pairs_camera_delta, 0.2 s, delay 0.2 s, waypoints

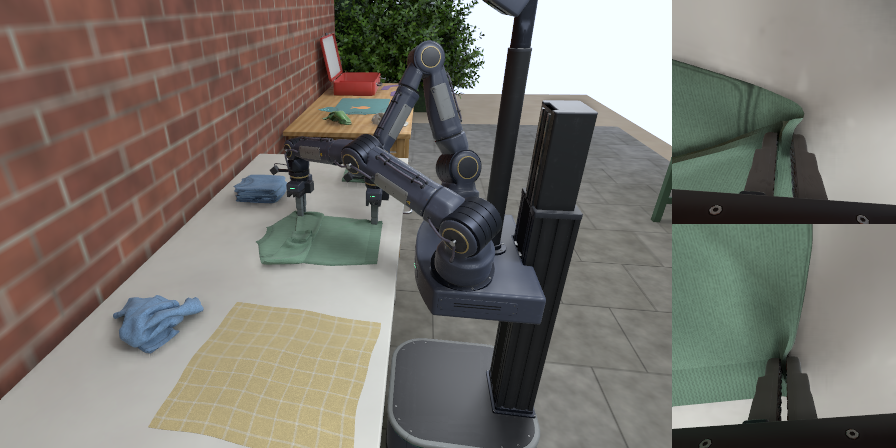R 126 -14 1426, 3 89 46, 18 -45 87, 4. L -118 -43 1495, 3 89 45, 34 -43 83, 11. Base. Camera 1457, -3 -89 -46

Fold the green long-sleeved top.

R: position x=+0 y=+2 z=-1 rotation rx=-0.2 ry=-0.3 rz=-0.2 grip=-3 | L: position x=-1 y=+4 z=-1 rotation rx=+0.5 ry=+0.0 rz=-0.1 grip=-10 | base forward=+0 left=+1 turn_left=+0.0
